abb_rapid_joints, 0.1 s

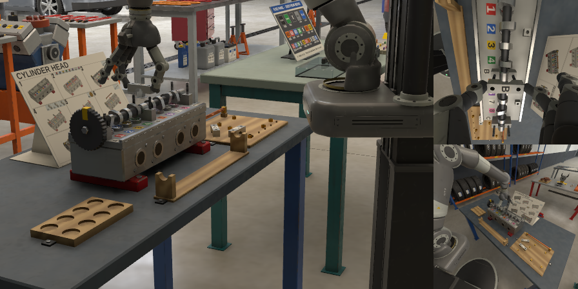R joints 11 28 -13 95 -10 65 -18, 603 -203 240, 4 -2 -100, 90 -43 4, 72, tips 0 -49 176, 30 108 170, 0 46 177, -30 105 172. Torso joints 806. Base. Camera 327 1646 614, 3 -96 -29, -100 -3 -1
MoveAbsJ [10.7,28.4,-12.9,94.9,-10.0,64.5,-18.4], vmax, fine, tool0;
g_MoveTo 72.0;
Set_thumb [0.0,-49.1,175.8];
Set_index [30.3,108.1,169.6];
Set_middle [0.0,46.2,177.1];
Set_ring [-30.3,105.5,171.8];
Set_torso [806.4];
Set_base [0.0,0.0,0.0];

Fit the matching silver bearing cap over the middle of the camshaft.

MoveAbsJ [9.4,28.9,-13.4,94.8,-11.3,64.5,-16.9], vmax, fine, tool0;
g_MoveTo 57.4;
Set_thumb [0.0,-46.0,175.7];
Set_index [30.3,110.1,168.5];
Set_middle [0.0,41.9,176.9];
Set_ring [-30.3,116.5,163.8];
